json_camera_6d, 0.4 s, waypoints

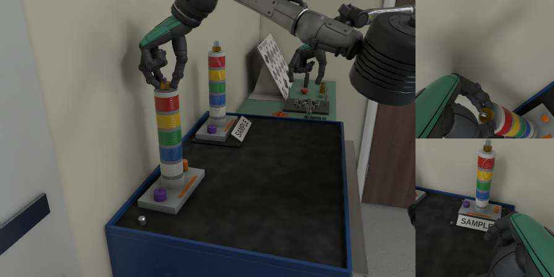R 279 -171 1064, -18 98 -5, -91 -14 39, 39, tips 15 9 125, 15 84 126, 6 44 74, -10 40 66, -21 39 59. L -82 -115 749, 3 92 40, 93 12 -34, 17, tips 15 -32 123, 24 -63 125, 6 -66 125, -9 -41 58, -21 -40 52. Base. Camera 461, -3 -91 -41
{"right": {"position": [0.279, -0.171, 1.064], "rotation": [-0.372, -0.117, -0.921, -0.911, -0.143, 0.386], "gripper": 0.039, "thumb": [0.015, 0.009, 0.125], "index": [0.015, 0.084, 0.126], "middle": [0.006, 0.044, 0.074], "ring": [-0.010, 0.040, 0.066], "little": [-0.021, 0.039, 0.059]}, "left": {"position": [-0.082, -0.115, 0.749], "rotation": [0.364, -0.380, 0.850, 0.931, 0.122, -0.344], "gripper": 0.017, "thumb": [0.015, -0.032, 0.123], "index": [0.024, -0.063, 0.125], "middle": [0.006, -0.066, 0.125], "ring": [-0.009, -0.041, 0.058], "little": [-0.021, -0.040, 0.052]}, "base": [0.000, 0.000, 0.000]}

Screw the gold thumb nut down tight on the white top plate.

{"right": {"position": [0.279, -0.171, 1.065], "rotation": [-0.372, -0.118, -0.921, -0.911, -0.143, 0.386], "gripper": 0.039, "thumb": [0.015, 0.009, 0.125], "index": [0.015, 0.084, 0.126], "middle": [0.007, 0.044, 0.074], "ring": [-0.010, 0.040, 0.066], "little": [-0.021, 0.039, 0.059]}, "left": {"position": [-0.084, -0.114, 0.748], "rotation": [0.821, -0.250, 0.514, 0.571, 0.320, -0.756], "gripper": 0.002, "thumb": [0.017, -0.047, 0.119], "index": [0.022, -0.054, 0.123], "middle": [0.005, -0.059, 0.122], "ring": [-0.010, -0.042, 0.056], "little": [-0.021, -0.041, 0.051]}, "base": [0.000, 0.000, 0.000]}
